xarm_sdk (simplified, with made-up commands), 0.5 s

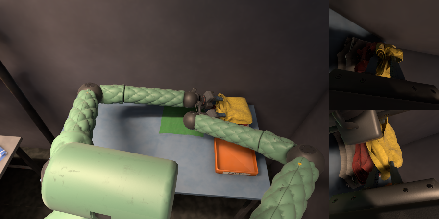R 823 39 96, 79 -46 -40, 22 -39 90, 26. L 920 100 97, 73 -54 -41, 22 -39 90, 28. Base. Camera 23 -140 1097, 52 36 -77, 56 -83 -1
right.set_servo_cartesian([823.4, 39.4, 96.0, 113.8, -11.9, 54.6])
right.set_gripper_position(201)
left.set_servo_cartesian([920.0, 100.2, 96.8, 114.6, -9.6, 49.3])
left.set_gripper_position(213)
base.move(0.0, 0.0, 0.0)

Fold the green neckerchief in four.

right.set_servo_cartesian([806.4, 48.9, 101.3, 113.8, -11.9, 54.6])
right.set_gripper_position(224)
left.set_servo_cartesian([903.4, 111.9, 102.4, 114.6, -9.6, 49.3])
base.move(0.0, 0.1, 0.0)
